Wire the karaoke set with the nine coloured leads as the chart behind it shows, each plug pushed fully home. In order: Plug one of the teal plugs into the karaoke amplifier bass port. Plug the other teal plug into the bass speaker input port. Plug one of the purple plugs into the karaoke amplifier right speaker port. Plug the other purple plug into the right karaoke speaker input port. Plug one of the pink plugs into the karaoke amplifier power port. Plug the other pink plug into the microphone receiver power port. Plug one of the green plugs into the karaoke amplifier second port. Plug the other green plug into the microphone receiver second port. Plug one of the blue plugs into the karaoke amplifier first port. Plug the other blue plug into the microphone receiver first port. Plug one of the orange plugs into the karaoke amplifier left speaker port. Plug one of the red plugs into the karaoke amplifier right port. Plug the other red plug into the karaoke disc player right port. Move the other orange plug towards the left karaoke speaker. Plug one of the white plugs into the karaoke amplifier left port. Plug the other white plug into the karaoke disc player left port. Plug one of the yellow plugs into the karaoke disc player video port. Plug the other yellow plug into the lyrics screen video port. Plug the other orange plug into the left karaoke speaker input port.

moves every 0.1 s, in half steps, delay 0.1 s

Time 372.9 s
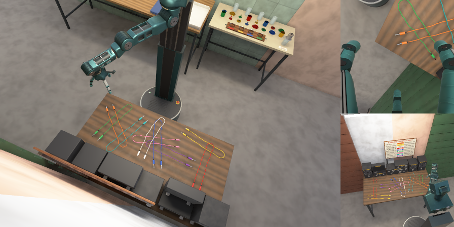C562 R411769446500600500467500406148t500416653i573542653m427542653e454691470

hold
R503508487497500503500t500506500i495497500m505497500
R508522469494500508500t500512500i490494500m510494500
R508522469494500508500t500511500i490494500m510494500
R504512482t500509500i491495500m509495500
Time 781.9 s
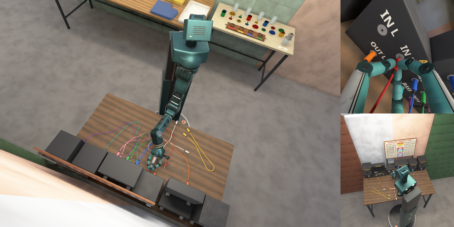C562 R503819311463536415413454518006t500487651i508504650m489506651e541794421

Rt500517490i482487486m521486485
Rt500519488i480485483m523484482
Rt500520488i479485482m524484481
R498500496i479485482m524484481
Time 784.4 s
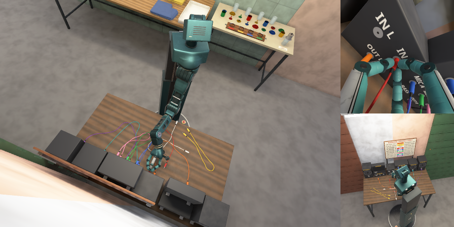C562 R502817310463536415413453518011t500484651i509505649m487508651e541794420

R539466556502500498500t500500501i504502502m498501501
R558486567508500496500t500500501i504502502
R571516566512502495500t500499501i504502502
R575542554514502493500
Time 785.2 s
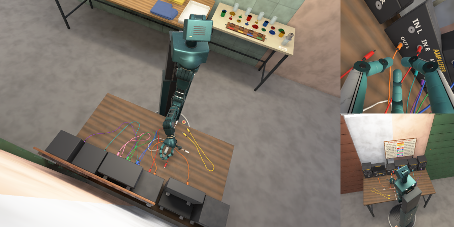C562 R528824332464551422411457513020t500482652i516509652m485509652e552796443

R531550514506500496500
R518538507504500498500
R506520502
R502506502
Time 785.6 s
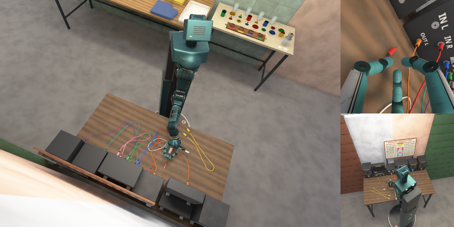C562 R533833335464555425410458513020t500482653i516509652m484509652e551795445

hold
R500500500
R500500496
R497502482504500498500
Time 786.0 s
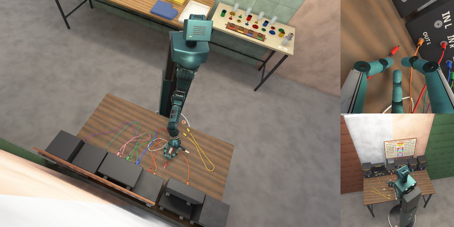C562 R534834335464555425410458512021t500482653i516509652m484509652e551795445

R494502468508502496500
R492502460508504494500
R494506460508504494500
R494512468
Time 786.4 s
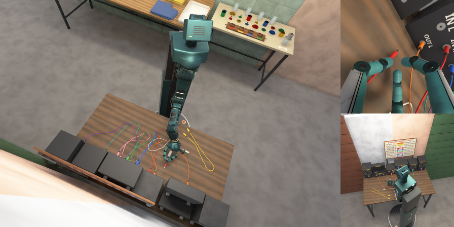C562 R533835329464559428409460512021t500482653i516509652m484509652e550796438

R491518475
R493520486
R496520494
R500518498
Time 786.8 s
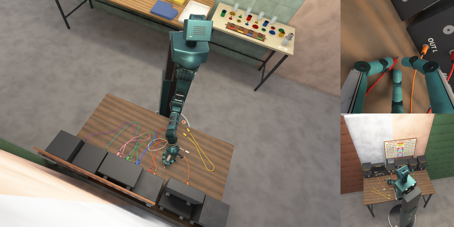C562 R531838324464561430409461512021t500482653i516509652m484509652e549796431

R500512498
hold
Rt500498500
Rt500502500i498499500m501499500
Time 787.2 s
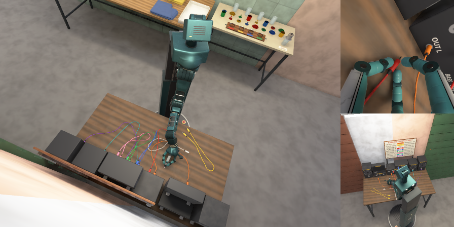C562 R531840323464561429409461512020t500483652i516509652m484509652e549796431

R500504502502500500500t500504500i496498500m503498500
Rm503498501
R500502500t500504501i496498500m503498501
Rt500499500i499500500m499500500
Rt500502498i496498497m504498497
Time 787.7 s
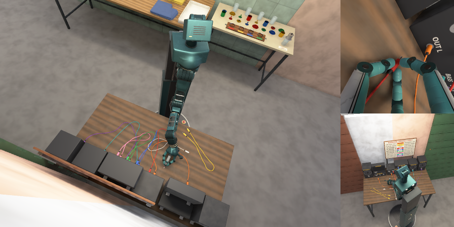C562 R531841324464562430409461512012t500486652i512507652m487508653e549796431

Rt500506496i492496495m508495495
Rt500505498i494497497m506496497
Rt500502499i499500500m502499499
R500494500
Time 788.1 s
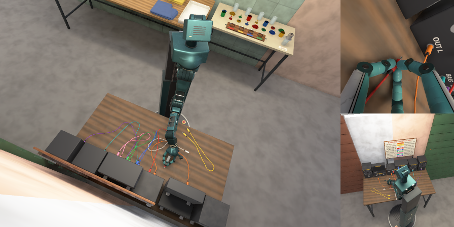C562 R531841323464562430409461512006t500487651i506503649m488507651e549796431

R500488500
R500480500m503498499
R500474500
R500466500
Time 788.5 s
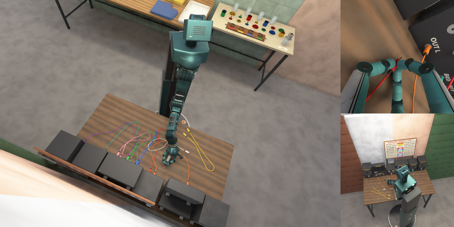C562 R531839324464562430409461512008t500487651i507504650m487507651e549796431

R500464500
R500476500
hold
hold
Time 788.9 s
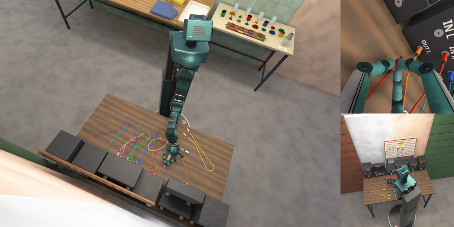C562 R531832324465562430409461512008t500487651i507504650m487507652e548796431

hold
hold
R500498500
R502486498500498500500
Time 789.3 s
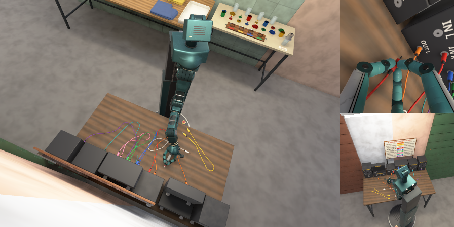C562 R531832324464562430409461512008t500487651i507504650m487507652e548796431

R504472494500496500500
R511460487500486500500
R521456477500478500500
R530460470500470500500
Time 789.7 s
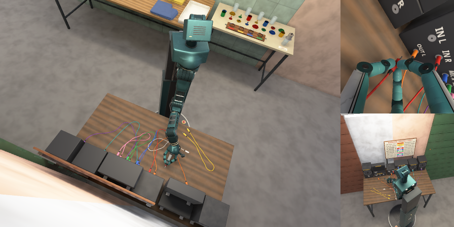C562 R532827322468562428408461507008t500487651i507504650m487507652e548796429

R534470468500464500500
R536480468500462500500
R538486468500462500500
R538490468500462500500m503498498
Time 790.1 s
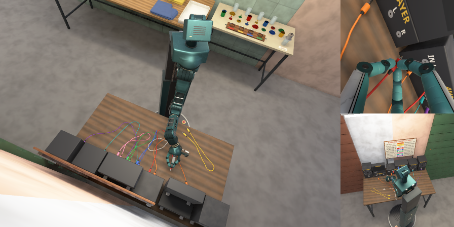C562 R540820315487561422410460484008t500487651i507504650m487507652e546794420

R538494470500464498500m504497498
R540498472500468498500m503498498
R544502470500474500500m503498498
R546508466500486500500
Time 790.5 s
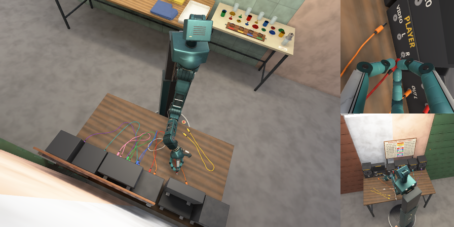C562 R549819309508561421417461461008t500487651i507504650m488507651e544792410

R546514464
R544524466
R540532470t500504499i499499499m505497498
R529536480i497499498m506496497
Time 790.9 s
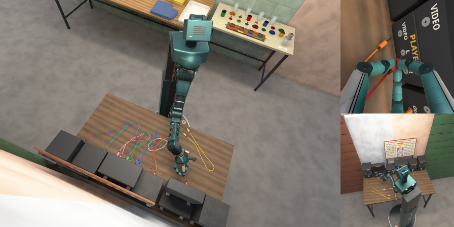C562 R560823301513561422419461456008t500487651i507504650m488507651e546789402

R519536487t500505498i497498498m507495497
R508532494i499499500m505496497
R502524498t500502499i502501502m502498499
R500512500m502498499
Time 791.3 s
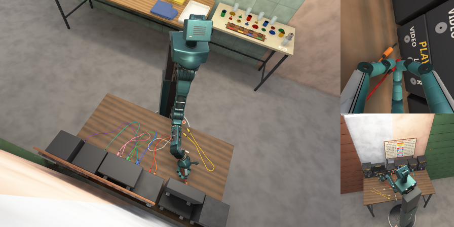C562 R564830298512561422419461456005t500487652i505503648m488507651e547789401

Rm502498499
Rt500503499m503497498
hold
R502500496
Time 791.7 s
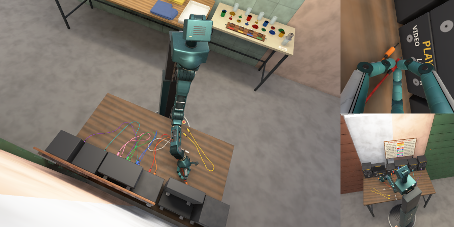C562 R564831298513561422419461456007t500487652i507504650m488507652e547789401

R511504481500498500500
R518508465
R520512459502496502500
R520516463i499500499m504497498
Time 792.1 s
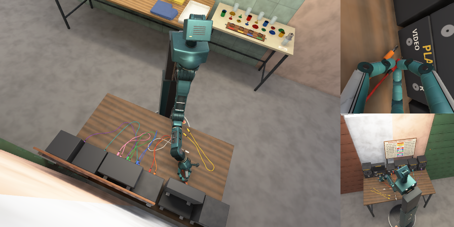C562 R566832294513561422420461455007t500487652i507504650m488507651e547787397

R515516473500498500500t500505498i498499499m505496498
R509516484i497498499m506495497
R502514494t500504498i499499499m505496497
R500512498t500502499i501501501m502498499
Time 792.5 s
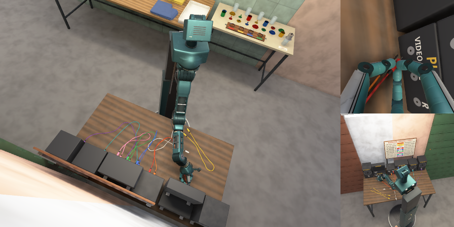C562 R569836288514562423421460454005t500487652i505503649m488507652e548783390

R500516500t500501500i501501501m501499500
R500518500t500499500i501501500m499500500
R500516502i501501500m499501500
hold
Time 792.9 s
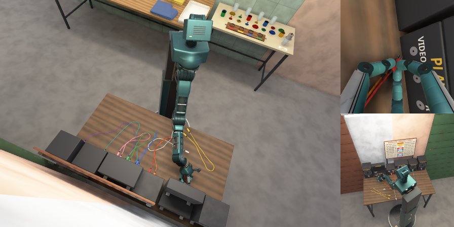C562 R569838287514561422421460454007t500486652i506503650m487507652e548782389

hold
Ri502501502
Rt500504498i497498499m505497498
R500504502t500505498i495497498m506496497
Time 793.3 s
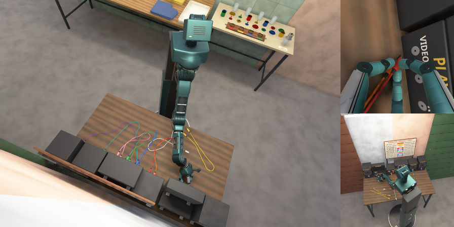C562 R569839287514561422420460454012t500486652i510506651m486508652e548782389

R500498502t500505498i494497497
R500492500t500505498i493496496m506496497
R500482500m507496497
R500472500t500504498i495497497m506497497
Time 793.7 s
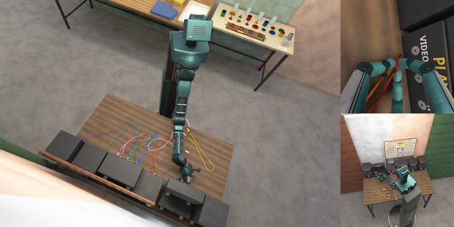C562 R569838288514562423421461454009t500487652i510506651m488507651e549782389

R500470500
R500472500
R500482500
hold
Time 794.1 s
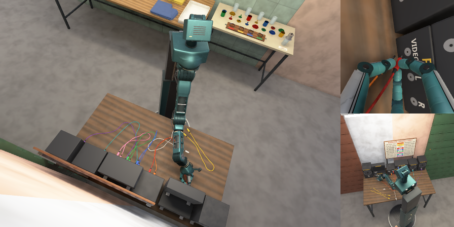C562 R569832288514562423421461454009t500487652i510506651m488507651e549783390

hold
hold
R496482506498504500500t500506497i493496496m508496496
R489468515494510500500t500511495i487492492m514492492
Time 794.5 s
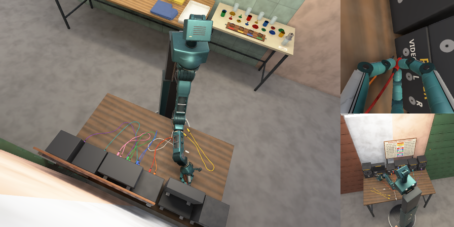C562 R569831288514562422420461454009t500487651i510506651m488507651e549783390

R481474527490520499500t500514493i483490489m518490489
R474490537486528499500t500514492i483490488m518490488
R470500540484530499500t500515492i483490488m519489487
R468508538484530499500t500515491i482489487m520489486
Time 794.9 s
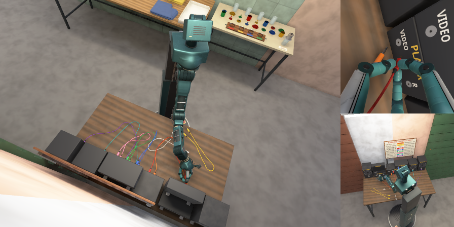C562 R564827294501555417414458471007t500488651i508505650m489507651e549789401

R468514534484530501500t500514492i484491489m518490488
R466518530484530503500t500516491i481489487m520489487
R463520524484530503500t500513493i484491490m517490489
R461522516484530503500
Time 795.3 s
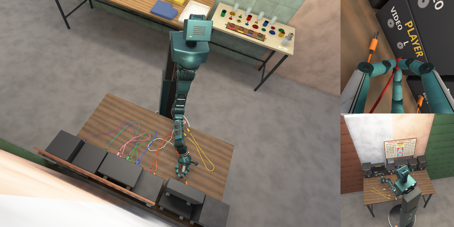C562 R555830301479544413411455499006t500488651i508505650m489506651e550794418

R462524500486526505500
R463520484490520505500
R471514472494512502500
R479510473498506500500i484491489
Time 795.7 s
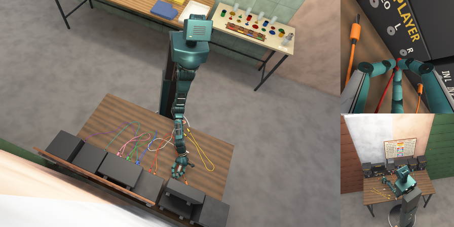C562 R548834300465536414413453515007t500488651i508505651m489507651e550794418

R489504483
hold
R502500500
hold
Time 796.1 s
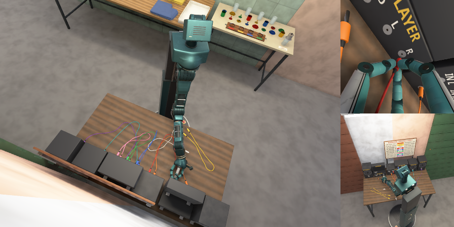C562 R546835297464536414413453517007t500488651i508505651m489507651e550793414

hold
hold
R498500494
R499498490
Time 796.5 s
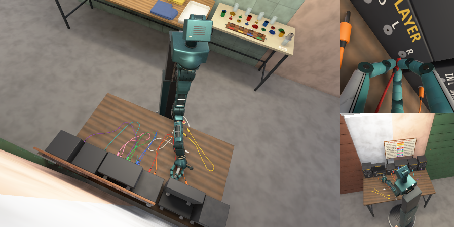C562 R546835296464536414413453517007t500488651i508505651m489507651e550793414

R498498492
R498500494
R496500494
R496498492
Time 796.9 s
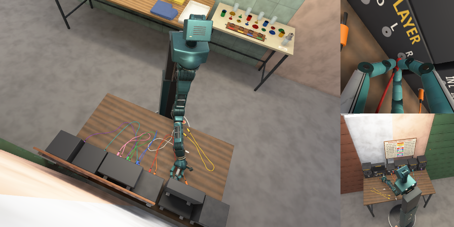C562 R545835295464536414413453517007t500488651i508505651m489506651e550793412

R496500492
R496500492
Rt500516491i482489487m520488486
Rt500518489i480488485m522487484
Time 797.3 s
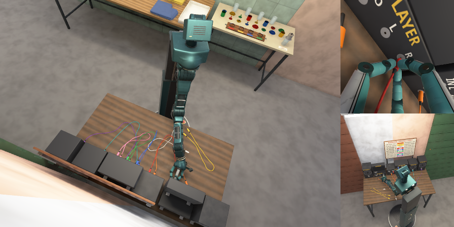C562 R545834294464536414413453517006t500488651i508505650m489506651e550792411

Rt500520487i477486482m525485481
Rt500520488
Rm524485482
hold
R496502492
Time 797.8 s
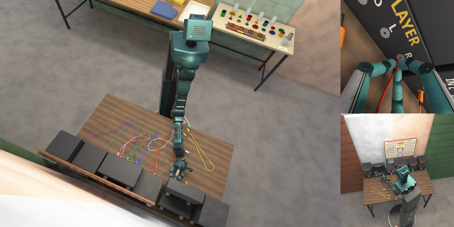C562 R545834294464536414413453517006t500489651i508505650m489506651e550792411

R495502490
R493500488
R495500488
R493500486
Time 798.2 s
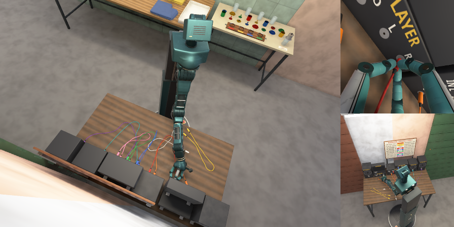C562 R545834293464536414413453517006t500489651i508505650m489506651e550792410

R491502483
R491502481
R491502479i478487484
R491502477
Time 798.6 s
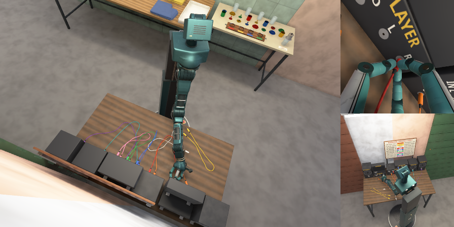C562 R544834292464536414413453517006t500489651i508505650m489506651e549792409

R493502482
R493500482i477487482
hold
R491500481
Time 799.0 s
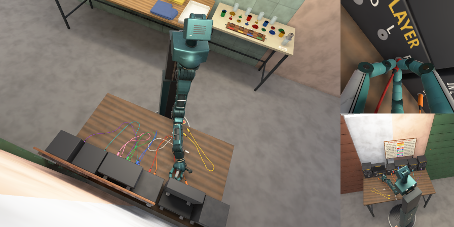C562 R544834291464536414413453517006t500489651i508504650m489506651e549791408

hold
hold
R496500492t500514492i483490488m518489488
R500500500t500504498i495497497m506497497
R500500502t500499500i501500500m499500500
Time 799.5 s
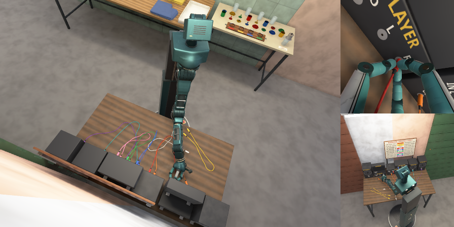C562 R544834291464536414413453517007t500488651i508505650m488507651e549792408

R500498502t500499500i501501500
R502490506t500499500i501501500m499501500
R507480514t500498500i502501500m499501500
R513466529t500497499i503502500m498501499
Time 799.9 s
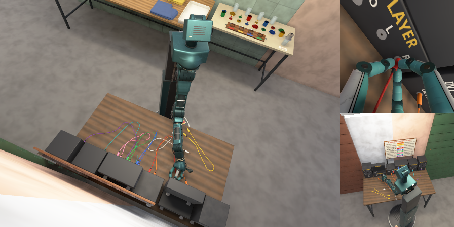C562 R544833292464536414413453517011t500485652i509505650m486508652e549792409

R516456539500498500500t500499499i502501500
R524456545504490498500t500498500i504502501m499501500
R532464546508480498500t500498501i504502502m499501501
R530482532510472497500t500497502i504502502m499501502
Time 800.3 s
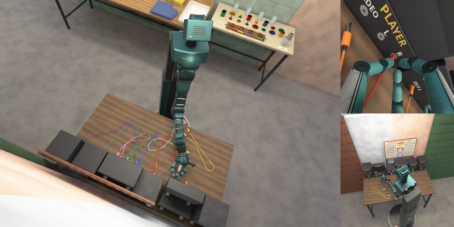C562 R550823302471539413412454509018t500483651i514508651m484509651e550795420

R523496515512468497500t500498501i503502501m499501501
R520504503514466499500i502501501
R520508499514466499500t500499500
R518512497514466499500
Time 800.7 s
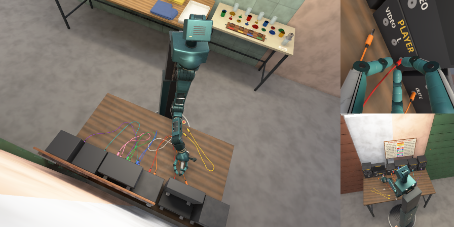C562 R555824304493548412412456482022t500481652i516510652m483510652e548794417

R516514495514466499500
R516516495514466501500
R516520493514468501500
R514522493512472501500
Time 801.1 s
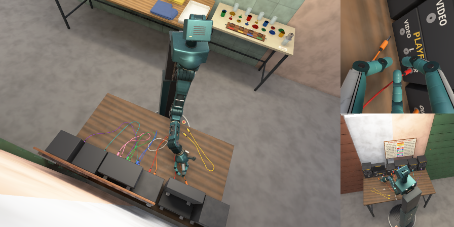C562 R559827304512555418419458460023t500480652i517510653m483510652e546792411

R510524495510476503500
R508526496508482502500
R506524496506488502500
R502516498
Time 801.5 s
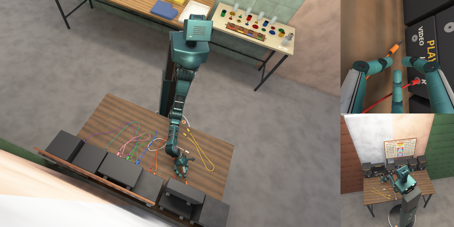C562 R562833303524561424427460444023t500480652i517510653m483510652e545789402

hold
hold
hold
R511502487502502500500
R519504473504502500500
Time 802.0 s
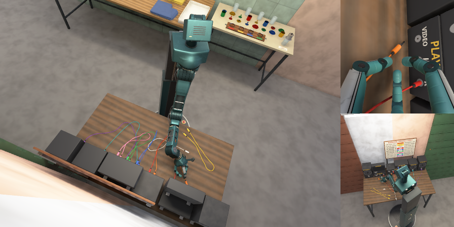C562 R562834302525562425428460443023t500480652i517510653m483510652e545788400

R524502465506502500500
R522506467506504500500
R518512471
R511518479
